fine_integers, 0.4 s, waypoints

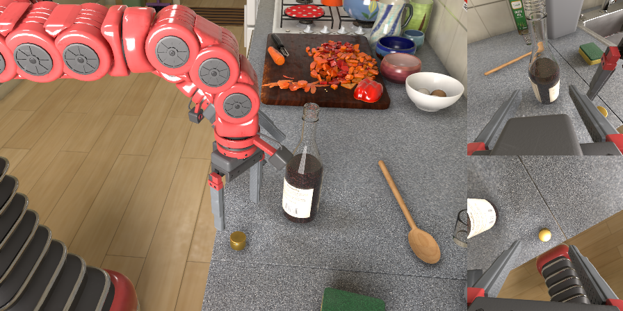R 687 -212 96, 0 0 -100, -60 -80 0, 80. L 736 -87 141, 76 -31 -57, -38 -93 -1, 80. Camera 743 -733 616, -9 79 -61, 99 11 -1
68731,-21198,9636,-29792,9903,18,8000,73585,-8685,14140,25919,-5131,13525,8000

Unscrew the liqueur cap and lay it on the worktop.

68930,-21173,9690,-29800,9900,30,8000,73589,-8679,14128,25897,-5131,13531,8000
